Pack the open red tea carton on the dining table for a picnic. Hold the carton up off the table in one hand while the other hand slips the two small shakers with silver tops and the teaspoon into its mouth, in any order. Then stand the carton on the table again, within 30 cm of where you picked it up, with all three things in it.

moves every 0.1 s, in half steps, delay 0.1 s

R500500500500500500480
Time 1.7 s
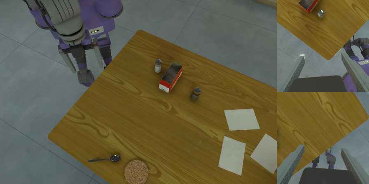C561 R451631345500600500402500478080e393584429 L512623429500600500402500478080e435566499

R507506507498496498500 L503504488498502502500
R520518519497490496500 L510508467494508503500
R536532531495482493500 L517514442487514504500
R551544543493476491500 L524522418483518506500
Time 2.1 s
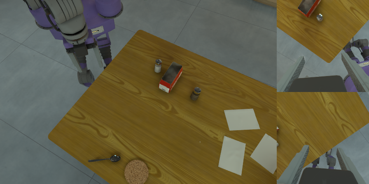C561 R453633347502600499403501475060e392582431 L513624426499600498402498481080e437566498

R560552552493472489500 L528528407481522508500
R565554557492468487500 L532536403477524507500
R567556557490468487500 L536546410475526507500
R565556559490468487500 L538552422473526507500
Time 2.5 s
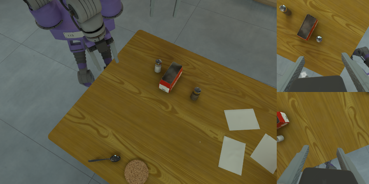C561 R468645359512599493413507452060e390577439 L520632404491598482400491500080e448565488

R565556559492468487500 L541562435473526507500
R565554559490468487500 L541570449473526505500
R565554557489468489500 L543578465473524505500
R565556559489468489500 L543586481473524505500
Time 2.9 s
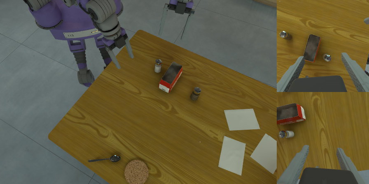C561 R482658372524597489428510432060e390575444 L528646391481592466403489523080e460567478

R567556559487470488500 L543590497475522503500
R565554557487470488500 L541592511478520501500
R565554559487468488500 L537590523478518501500
R565556559485468488500 L537590529480516501500
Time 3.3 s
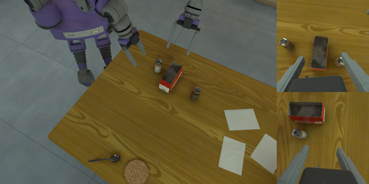C561 R495669383533593487444508417060e394575446 L537664390473585455408491538080e473571470

R563552556485470488500 L536588531482516500500
R560548552487474488500 L532582530482514500500
R547540542491478491500 L525566525486512500500
R532530532493484495500 L518548518492508501500
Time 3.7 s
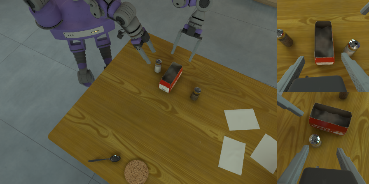C561 R511682397545588486467502406060e401579446 L545685397466576445414499551080e489579465

R518516518494490497500 L511526511496504499500
R507506507 L503510504498502500500
hold
hold
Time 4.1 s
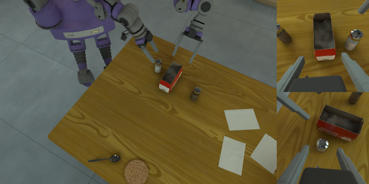C561 R514685400548587486473499404060e404580446 L547690400464574443416500554080e496584464

R500502498 L498502498
R506516497 L489510491496500503500
R513532496502500498495 L480522479491500505500
R517542494 L474538468489500507500
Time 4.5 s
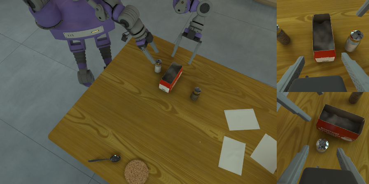C561 R515687400548587486473500404060e406581445 L545692398463572442416500554080e496584464

R521542493500502500495 L469548460489500509500
R517534494500502500494 L471550458487500510500
R512524498500500500500 L473548458487502508500
R506512499500500500495 L480540467489500507500
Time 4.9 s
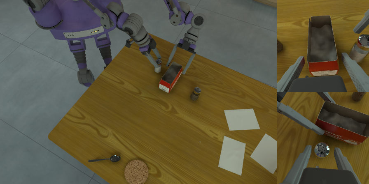C561 R519695398548586486472501404049e412587442 L539702389459564435416500554080e502592458

L485528478493500505500
R498500500500500500495 L491514489
hold
R500500500500500500495
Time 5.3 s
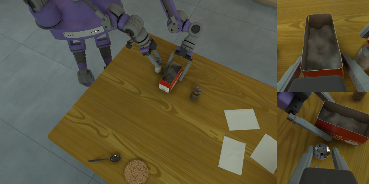C561 R519696398548586486472501404039e413588442 L536707385456560433416499554080e506598454

L500500500500500500495
R500500500500500500495
L500500500500500500495
L500500500500500500495
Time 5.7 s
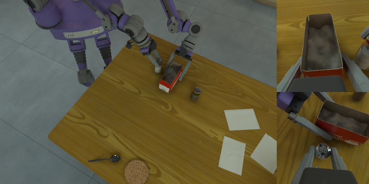C561 R520696398548586486472501404033e413588442 L536707385456560433416499554075e506598454

hold
R500500500500500500495 L500500500500500500495
hold
L500500500500500500495
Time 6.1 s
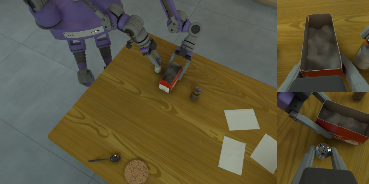C561 R519696398548586486472501404033e413588442 L536707385456560433416499554066e506598454

R500500500500500500504
L500500500500500500495
hold
L500500500500500500504
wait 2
R500480500
R500454500 L502496500
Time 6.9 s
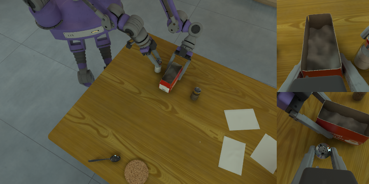C561 R519696398548586486472501404033e413588442 L536707385456560433416499554065e506598454

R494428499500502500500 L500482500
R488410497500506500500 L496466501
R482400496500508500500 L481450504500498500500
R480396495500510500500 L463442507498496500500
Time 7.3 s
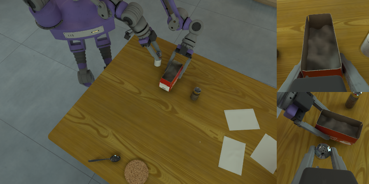C561 R518679398547587485469501405033e406582445 L536702385457560433416499554065e504595455

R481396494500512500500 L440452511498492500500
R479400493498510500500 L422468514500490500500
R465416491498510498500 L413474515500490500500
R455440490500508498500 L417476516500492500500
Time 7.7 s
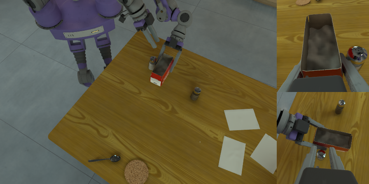C561 R514659397546587482463500407027e396574450 L524693387461560431413500549065e492584459

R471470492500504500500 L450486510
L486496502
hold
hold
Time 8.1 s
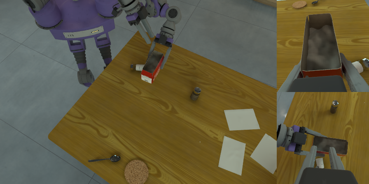C561 R507651395546587480459500409027e389571453 L512690390463560429411500546065e484578462

hold
R486512502500498498533
R471530504499494496500 L500498498
R457550509497488492500 L496496487500496500500
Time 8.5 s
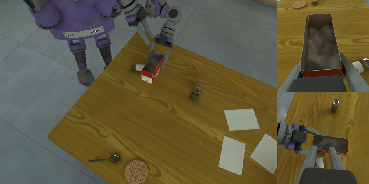C561 R507652395546586480460501408027e389571453 L513690389463560429411500546065e485578462

R444566511497486490500 L491492475500494500500
R438574512498486488500 L487488462500490500500
R440580515498484488500 L487486456498488502500
R444582515497484490500 L488488464498490502500
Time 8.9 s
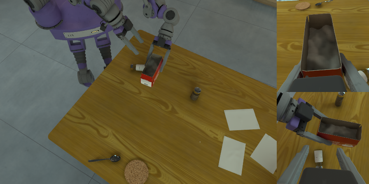C561 R494668398556581484470501405060e382569454 L510688383467561427409500541065e482577462

R448584514497484490500 L493490475498492500500
R454582514497486490500 L498494488
R460576513497486490500 L499498496
R470558510497490492500
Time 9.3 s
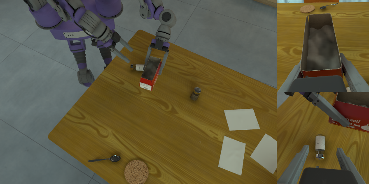C561 R483686401565575488482501402060e385571450 L509687378471560425407500537065e479576461

R481540508499494496500
R491520505
R498506502500498500500
hold
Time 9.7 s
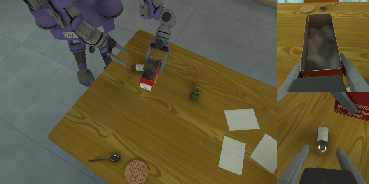C561 R479693403568573490486500401060e389574445 L509687378471560425407500537065e479576461

hold
R506516499
R512532498500502502489
R519542496
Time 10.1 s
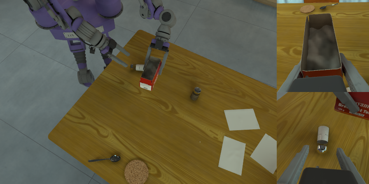C561 R480696403568573490486500401060e391575444 L509687378471560425407500537065e479576461

R521548497
R519546496
R516540498
R512530500502500502500
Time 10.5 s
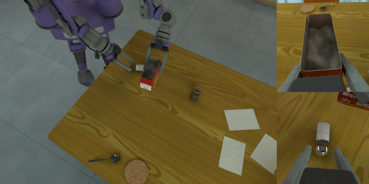C561 R484706402568573490485500401049e399582437 L509687378471560425407500537065e479576461

R508522499
hold
hold
R500500500500500500479
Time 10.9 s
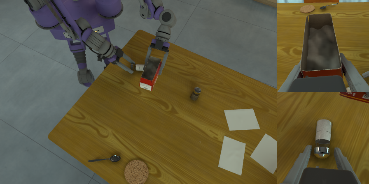C561 R486710402567574490485500401049e403586435 L509687378471560425407500537065e479576461

hold
hold
hold
hold
hold
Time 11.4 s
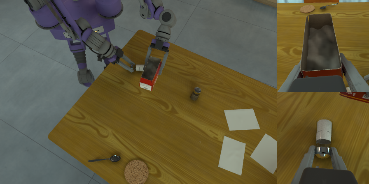C561 R486710402567574490485500401033e403586435 L509687378471560425407500537065e479576461

R500500500500500500494
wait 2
R500478500
R500458500500502500500
R498452502508510497500
R496454501517520494500
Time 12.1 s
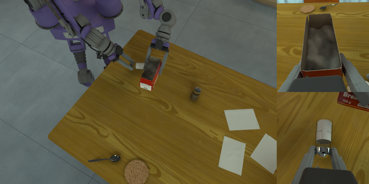C561 R486704402567574490484501401033e400582437 L509687378470560425407500537065e479576461

R494462499521526493500
R494474499523526493500
R494480499525526493500
R494480499525528493500
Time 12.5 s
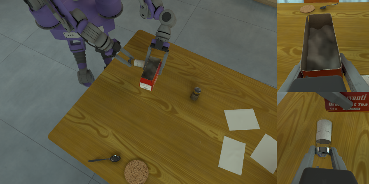C561 R485697402568572490466519408033e395577442 L509687378471560425407500537065e479576461

R494480499523528493500
R494480499523528493500
R494480499523528493500
R494480499523526495500
